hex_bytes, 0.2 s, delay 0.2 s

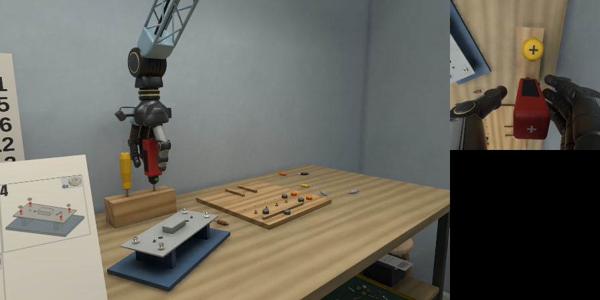R -213 186 933, 1 100 0, -63 1 78, 71, tips 0 -48 176, 30 46 178, 0 46 178, -30 45 178. Camera 349, 0 17 99, 100 2 0

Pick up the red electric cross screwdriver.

7FF8038088008008008A1800800800800800800800800800800800800
